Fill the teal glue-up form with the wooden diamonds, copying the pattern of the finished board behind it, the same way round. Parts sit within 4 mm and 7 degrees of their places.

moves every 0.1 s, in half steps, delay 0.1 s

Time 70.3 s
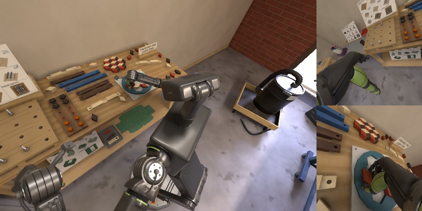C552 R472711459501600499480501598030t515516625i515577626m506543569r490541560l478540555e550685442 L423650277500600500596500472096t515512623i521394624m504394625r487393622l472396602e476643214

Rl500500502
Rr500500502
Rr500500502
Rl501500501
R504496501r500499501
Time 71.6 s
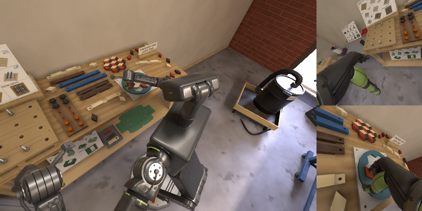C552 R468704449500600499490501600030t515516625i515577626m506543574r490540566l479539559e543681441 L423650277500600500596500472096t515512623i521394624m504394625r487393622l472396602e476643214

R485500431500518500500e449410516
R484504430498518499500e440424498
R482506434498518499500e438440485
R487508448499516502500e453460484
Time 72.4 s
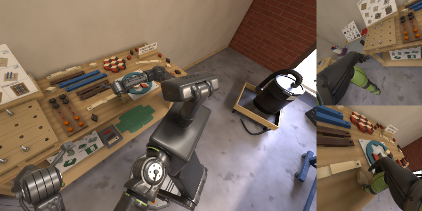C552 R462707427500600500511500599030t515516625i515577626m506543574r490540566l479539559e525657442 L423650277500600500596500472096t515512623i521394624m504394625r487393622l472396602e476643214

hold
hold
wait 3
R502508499
R501520496t500501500i500499500e495500496
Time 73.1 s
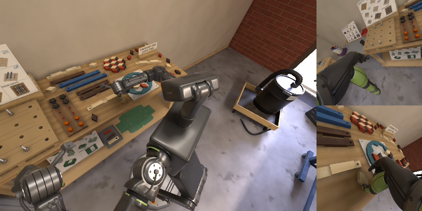C552 R462707427500600500511500599030t515516625i515577626m506543574r490540566l479539559e525657442 L423650277500600500596500472096t515512623i521394624m504394625r487393622l472396602e476643214

R501526496500498500500t500505499i500495499r500500499e496494499
R502524499t500505500i500495500r500501500e496496499
R504516501t500501500i500498500r500500501e496496499
R502508501t500505500i500496500m500500499r500500499e496494499
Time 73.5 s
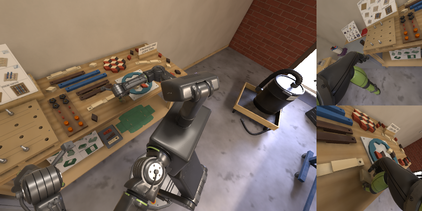C552 R462713426500600500510500599024t516520624i515573625m506543574r490540566l479539559e524657442 L423650277500600500596500472096t515512623i521394624m504394625r487393622l472396602e476643214

Rt500504500i500496500m500500501r500499500e496494499
Ri500496500m500500501r499500500
Rt500504500i500496500r500500501
Rt500503499i500497499
R504496501t500507498i501493498m500500498r500501498l500500499
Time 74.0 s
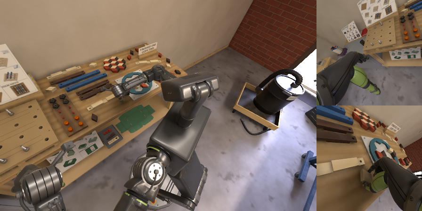C552 R462713426500600500510500599018t516523625i515570626m506543574r490540566l479539559e524656442 L423650277500600500596500472096t515512623i521394624m504394625r487393622l472396602e476643214

R504484501t500512497i501488497m500500497r500500497l500500497e498484501
R504470501m500500497r500500497e496460505
R503454505500492500500t501512498m500500497r500500497l501501497e500448508
R505446510500484500500m500500497r500500497e512454514
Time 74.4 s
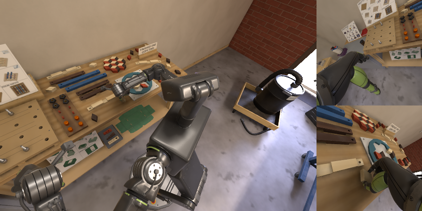C552 R462709426500600500509500600017t515524624i515569625m507543571r490540563l479540557e524649443 L423650277500600500596500472096t515512623i521394624m504394625r487393622l472396602e476643214

R513456521500474500500m500500497r500500497l501501498e534466525
R517474534500468500500i502488497m500500497r500500497l500500498
R520488546500464500500
R522494553500464500500m500500497r500501497l500500498
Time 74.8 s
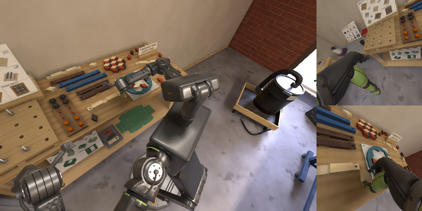C552 R464702430500600500492500600017t515525624i515569625m507543568r490540560l479541554e530644447 L423650277500600500596500472096t515512623i521394624m504394625r487393622l472396602e476643214

R525498556500464500500
R525498556500464500500m500500497l500501498
R525498556500464500500
R525498556498464499500m500501498r500501499
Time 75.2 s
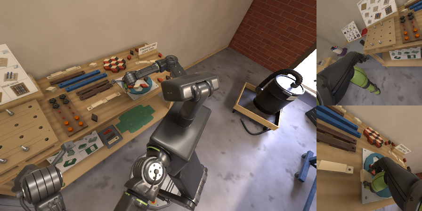C552 R469701444500600500463500593017t515525624i515569625m507543564r490541557l478541552e549643455 L423650277500600500596500472096t515512623i521394624m504394625r487393622l472396602e476643214

R525498556500464500500e573488516
R523498555499466502500
R524498553499466502500m500501500r499501499
R526498554500464500500
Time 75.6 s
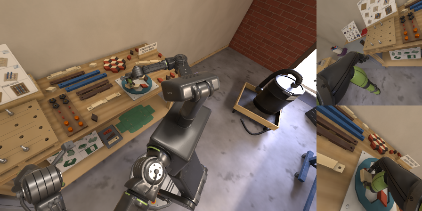C552 R473701454500600500442500582017t515525624i515569625m507544563r490542556l478542551e561641457 L423650278500600500596500472096t515512623i521394624m504394625r487393622l472396602e476643214

R525498556500464500500
R525498556500464500500
R525498556500464500500
R524500553500464500500
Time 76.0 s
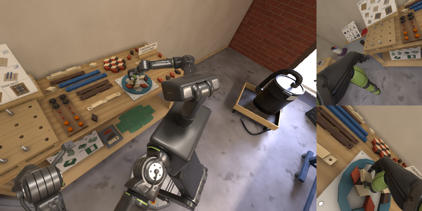C552 R478701467500600500420500561018t515525624i515569625m507545563r490542556l478542551e575641457 L423650278500600500596500472096t515512623i521394624m504394625r487393622l472396602e476643214

R522500546500464500500
R518498539500464500500
R512500529500470500500
R509502519502476501500
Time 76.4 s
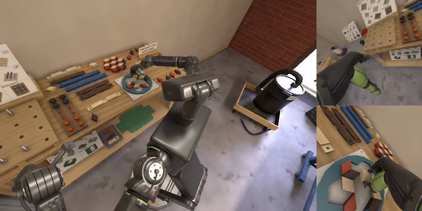C552 R482702477500600499408501538018t515525624i515569625m507545563r490542556l478542551e579642457 L423650278500600500596500472096t515512623i521394624m504394625r487393622l472396602e476643214

R505500510502486501500
hold
hold
hold
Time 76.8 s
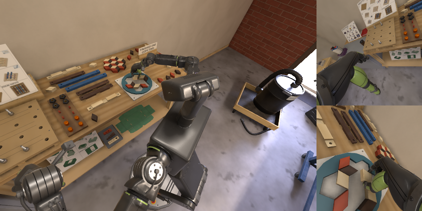C552 R482702479500600500405500530018t515525624i515569625m507545563r490542556l478542551e580642457 L423650278500600500596500472096t515512623i521394624m504394625r487393622l472396602e476643214

hold
hold
R501500496
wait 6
R501500498
R499504498
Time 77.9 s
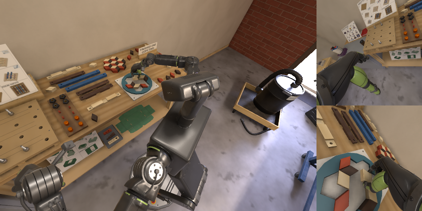C552 R482702479500600500405500530018t515525624i515569625m507545563r490542556l478542551e580642457 L423650278500600500596500472096t515512623i521394624m504394625r487393622l472396602e476643214

R499508498
R502514499
R502522499
R502528499e496502501
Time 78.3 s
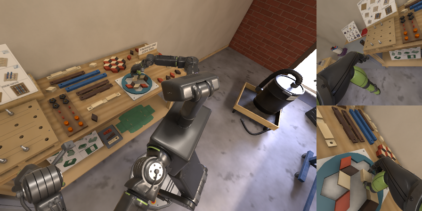C552 R482704478500600500405500530018t515525624i515569625m507545563r490542556l478542551e579643457 L423650278500600500596500472096t515512623i521394624m504394625r487393622l472396602e476643214

R502524499e496500501
R502516501
R500508500
R501502498
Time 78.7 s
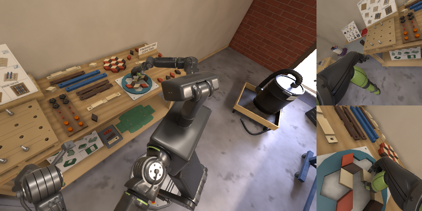C552 R482710478500600500405500530018t515525624i515569625m507545563r490542556l478542551e578644457 L423650278500600500596500472096t515512623i521394624m504394625r487393622l472396602e476643214

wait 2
Rt501509498i501492498
Rt500503500i500497500
Rt500499500i500501500
Rt500497500i500503500
Rt500495500i500505500
R502498501t500493500i500507500m500499505r500500503l500499501
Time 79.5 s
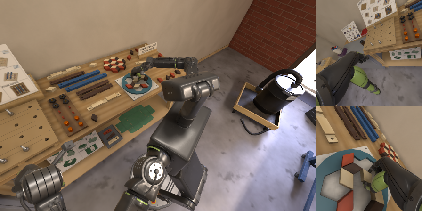C552 R482710478500600500405500530021t515522624i515571625m507545563r490542556l478542551e578644457 L423650278500600500596500472096t515512623i521394624m504394625r487393622l472396602e476643214

Rt500495500i500505500m500499506r500499504l501498505
Rm500500506r500498507l500499504
Rm500500506r500500504l500499503
Rm500499505r500500503l500500502
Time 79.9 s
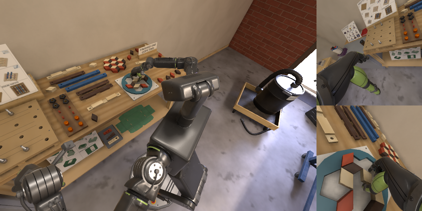C552 R482710478500600500405500530029t515517624i515577625m507544569r490541562l478540555e578644457 L423650278500600500596500472096t515512623i521394624m504394625r487393622l472396602e476643214

Rr500500502
Rr500500502l501500502
R502496499r500500502
R502484499l500500502
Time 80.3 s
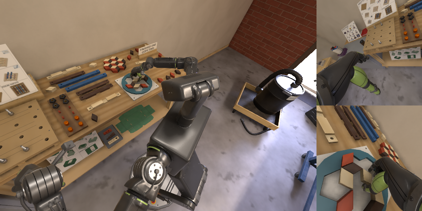C552 R482710478500600500405500530029t515516624i515577625m507543574r490541565l478540558e578644457 L423650278500600500596500472096t515512623i521394624m504394625r487393622l472396602e476643214

R502472501r500499501l500500502
R508470502500506500500r500499501
R517474507500514500500
R535484515500522500500
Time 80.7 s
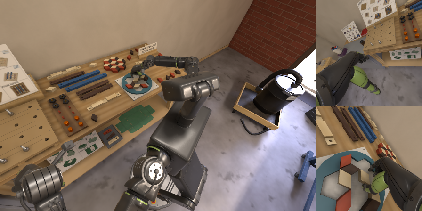C552 R483706479500600500406500533029t515516624i515577625m507543574r490540566l478539560e579643457 L423650278500600500596500472096t515512623i521394624m504394625r487393622l472396602e476643214

R555494525500528500500
R575498535500532500500
R588498541500532500500
R594498543500532500500
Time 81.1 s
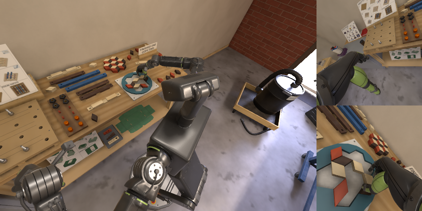C552 R498704487500600500417500555029t515516624i515577625m507543574r490540566l478540560e592642454 L423650278500600500596500472096t515512623i521394624m504394625r487393622l472396602e476643214

R594500543500530500500
R592500542500530500500
R592498542500532500500
R592498542500532500500
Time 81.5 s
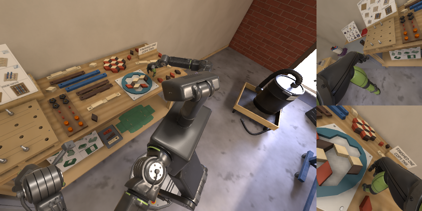C552 R518704496500600500432500573029t515516624i515577625m507543574r490540566l478540560e605642449 L423650278500600500596500472096t515512623i521394624m504394625r487393622l472396602e476643214

R591498544500530500500
R591500544500532500500
R592500542501532498500
R592498542501530498500e532504478
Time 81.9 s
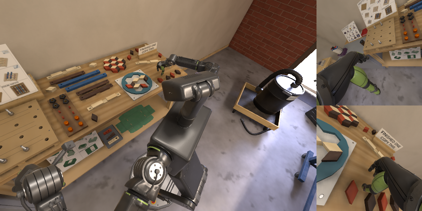C552 R538705506500600500451500587029t515516624i515577625m507543574r490540566l478540560e614641444 L423650278500600500596500472096t515512623i521394624m504394625r487393622l472396602e476643214

R591498544500530500500e527506479 Le497504503
R589498544500532500500e522502482
R589498544500532500500e519500485 Le502498501
R592500542501532498500
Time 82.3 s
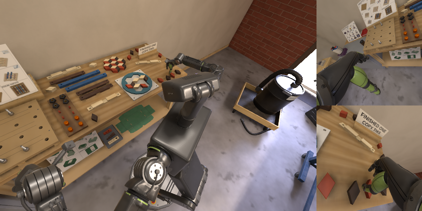C552 R558704516500600500472500596029t515516624i515577625m507543574r490540566l478540560e619642440 L423650278500600500596500472096t515512623i521394624m504394625r487393622l472396602e475643214

R588500541501532498500
R579504536500532500500
R565510532500530500500
R547514523501526498500
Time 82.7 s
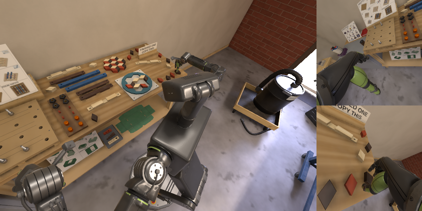C552 R575706524499600499496501600029t515516624i515577625m507543574r490540566l478540560e620642439 L423650278500600500596500472096t515512623i521394624m504394625r487393622l472396602e476643214

R529512515501520498500
R515506507
hold
hold
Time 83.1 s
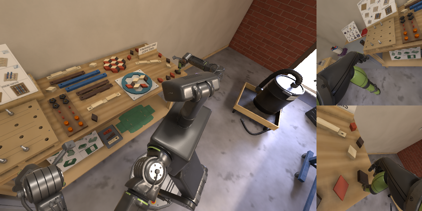C552 R579708526500600499504501600029t515516624i515577625m507543574r490540566l478540560e620642439 L423650278500600500596500472096t515512623i521394624m504394625r487393622l472396602e476643214

hold
R498498499
hold
R496498501
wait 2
R498498499
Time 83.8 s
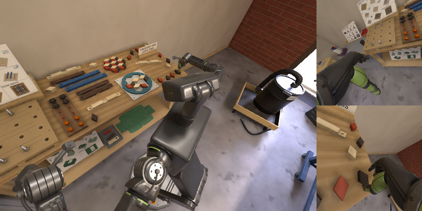C552 R579708527500600500504500600029t515516624i515577625m507543574r490540566l478540560e619642439 L423650278500600500596500472096t515512623i521394624m504394625r487393622l472396602e476643214

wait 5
R496502499
R496510499t500503500i500497500
R496520499t500505500i500496500
R498522499i500496500
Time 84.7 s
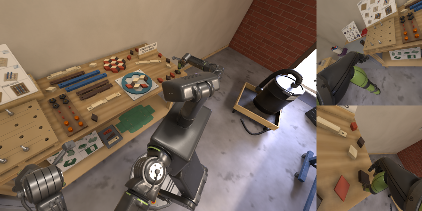C552 R578710526500600500504500600026t515519624i515575625m507543574r490540566l478540560e618642440 L423650278500600500596500472096t515512623i521394624m504394625r487393622l472396602e476643214

R498516499t500504500i500496500
R498508499t500504500i500496500
Rt500504500i500496500
Rt500504500i500496500
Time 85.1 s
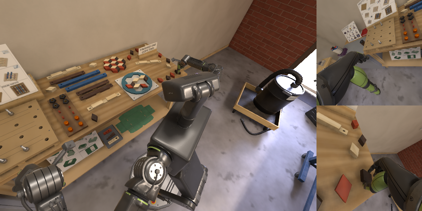C552 R578713527500600499504500600018t515524625i515570625m507543574r490540566l478540560e618642441 L423650278500600500596500472096t515512623i521394624m504394625r487393622l472396602e476643214

Rt500501500i500499500
Rt500505499i501495499r500500499l501500499
R500496500t500510498i501490498m500500497r500500497l501500497
R500486500t501513497i502488497
R498470499502502501500t501512497i501488497m500500497r500500497l501500497
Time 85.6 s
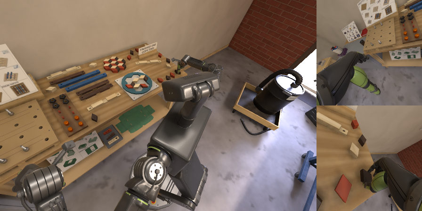C552 R578713527500600499504501600017t515525624i515569625m507543572r490540564l479540558e618642441 L423650278500600500596500472096t515512623i521394624m504394625r487393622l472396602e476643214

R491454495502506501500t501513497i501487497m500500497r500500497
R480446490500508500500m500500497l501500498
R462456482500512500500m500500497r500500497l500500498
R440472476500518500500
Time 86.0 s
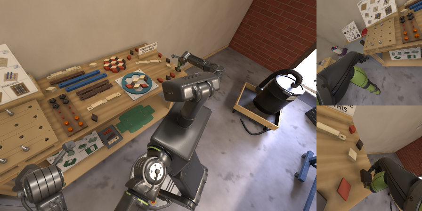C552 R574703525500600500511500599016t515525624i515569625m507543568r490540561l479540555e619641440 L423650278500600500596500472096t515512623i521394624m504394625r487393622l472396602e476643214

R418486469500520500500m500500497r500501497l500500498
R405496463500518500500
R400498459500518500500m500500497r500501498l500501498
R400498459498518499500
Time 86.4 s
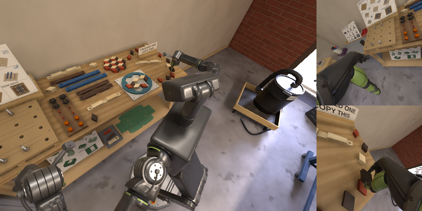C552 R555701517499600500525500597017t515525624i515569625m507543564r490541558l479540552e611642446 L423650278500600500596500472096t515512623i521394624m504394625r487393622l472396602e476643214

R401498460498518499500m500501498r500501499e435500537
R400498457500518500500e424496536
R400498457500518500500m500502499r500501499l500501499e419496534 Le503494497
R401498460500520500500e412500530
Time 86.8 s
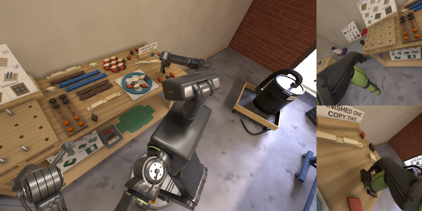C552 R534701508500600500538500593017t515525624i515569625m507545562r490542557l478541551e595641453 L423650278500600500596500472096t515512623i521394624m504394625r487393622l472396602e476642213

R403496460500520500500e406500526
R402498458500518500500r499501499e402500520
R402498458500518500500e398500513
R402496458500518500500
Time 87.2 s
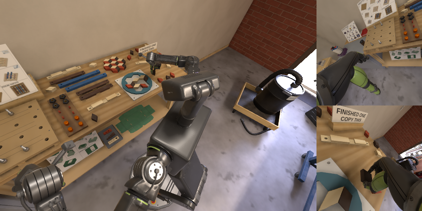C552 R513701499500600500551500586018t515525624i515569625m507546562r490543556l478542551e574642457 L423650278500600500596500472096t515512623i521394624m504394625r487393622l472396602e476643214

R402496458500518500500
R404498458500518500500
R404498458500518500500
R405498461500518500500
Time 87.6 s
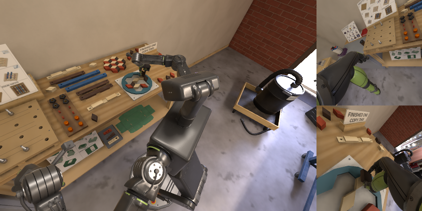C552 R494701491500600500561500579018t515525624i515569625m507546562r490543556l478542551e557642456 L423650278500600500596500472096t515512623i521394624m504394625r487393622l472396602e476643214

R417498464501518502500e399502469
R430496468501518502500
R450498479502516501500
R469504486500512500500
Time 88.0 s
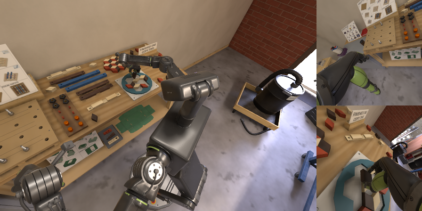C552 R476701483500600500572500569018t515525624i515569625m507546562r490543556l478542551e532644448 L423650277500600500596500472096t515512623i521394624m504394625r487393622l472396602e476643213

R487502494
R498498499499502502500
R504498501
hold
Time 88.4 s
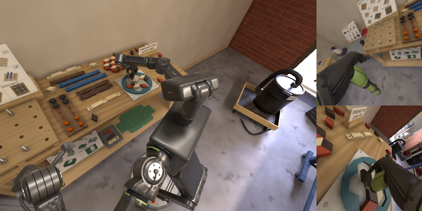C552 R474702482500600500574500567018t515525624i515569625m507546562r490543556l478542551e529644447 L423650277500600500596500472096t515512623i521394624m504394625r487393622l472396602e476643213

hold
hold
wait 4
R506498502
hold
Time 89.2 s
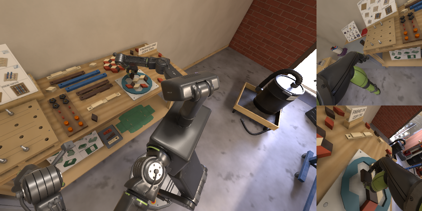C552 R474702482500600500574500567018t515525624i515569625m507546562r490543556l478542551e529644447 L423650277500600500596500472096t515512623i521394624m504394625r487393622l472396602e476643213

hold
R504498499
hold
hold
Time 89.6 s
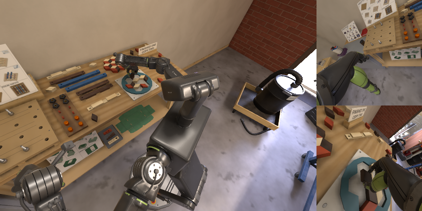C552 R474702482500600500574500567018t515525624i515569625m507546562r490543556l478542551e530644447 L423650278500600500596500472096t515512623i521394624m504394625r487393622l472396602e476643213

hold
R502498501
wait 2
R501502498498498499500
R497508497
R499512498498498499500
R501514498
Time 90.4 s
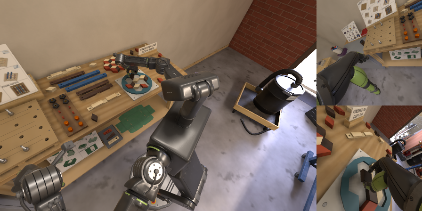C552 R474703482500600499573501568018t515525624i515569625m507546562r490543556l478542551e529645446 L423650277500600500596500472096t515512623i521394624m504394625r487393622l472396602e476643213

R504514499
R504516499500502500500
R504516499
R502518499
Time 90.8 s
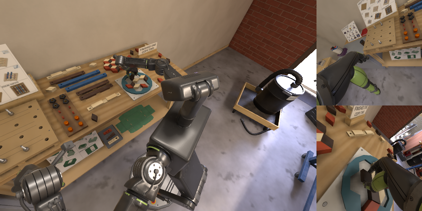C552 R474706481501600498573501568018t515525624i515569625m507546562r490543556l478542551e529647446 L423650277500600500596500472096t515512623i521394624m504394625r487393622l472396602e476643213

R502516501
R502514501500498500500
hold
R504500501
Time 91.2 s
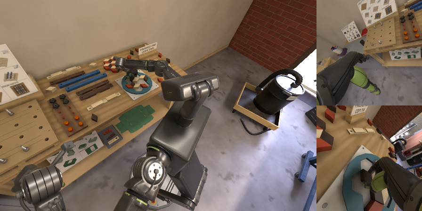C552 R474711481501600498573501568018t515525624i515569625m507546562r490543556l478542551e528649446 L423650277500600500596500472096t515512623i521394624m504394625r487393622l472396602e476643213

R504498501
Rt500513497
Rt500510498i502490498
Rt500503499i501497499
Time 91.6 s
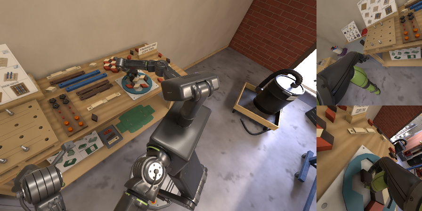C552 R474711481501600498573501568018t515525624i515569625m507546562r490543556l478542551e528649446 L423650277500600500596500472096t515512623i521394624m504394625r487393622l472396602e476643213

Rt501499500i500501500
Rt500497500i499503500
Rt500495500i499505500
Rt500492500i500508500m500499505r500500503l501499504
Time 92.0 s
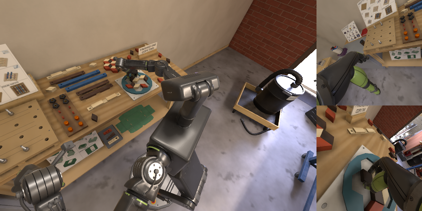C552 R474711481501600498573501568021t515522624i514572625m507546562r490543556l478542551e528649446 L423650277500600500596500472096t515512623i521394624m504394625r487393622l472396602e476643213

Rt500494500i500505500m500499506r500499503l500499503
Rt500497500i501502500m500500506r500498507l501498506
Rm499500506r500499503l500499503
Rm499499505r500500502l500500503
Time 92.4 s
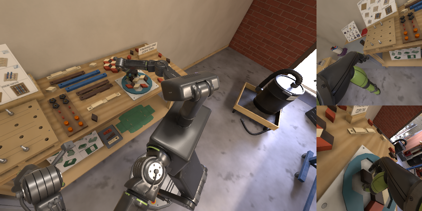C552 R474711481501600498573501568030t515516624i514578625m507545568r490541560l478540555e528649446 L423650277500600500596500472096t515512623i521394624m504394625r487393622l472396602e476643213

Rm500499504r500500502l500500502
hold
R502496501r500500502
R502484501m500500501r500500502l501500501
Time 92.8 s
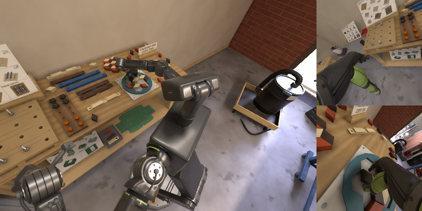C552 R474711481501600498573501568030t515516624i515577625m507544574r490541564l478539558e528649446 L423650277500600500596500472096t515512623i521394624m504394625r487393622l472396602e476643213

R504472501
R509468505500496500500
R517474512500492500500r500499501
R537484524500488500500e541484523
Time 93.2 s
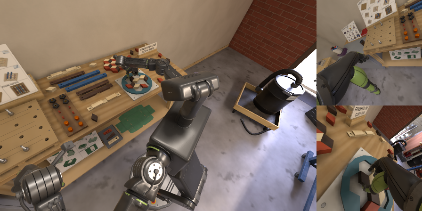C552 R475705483501600499571500570030t515516624i515577625m506544574r490541565l479539559e531646448 L423650277500600500596500472096t515512623i521394624m504394625r487393622l472396602e476643213

R555494540499486502500e560488531
R574498554499486502500e574490533
R586500562500486500500
R589496565500484500500
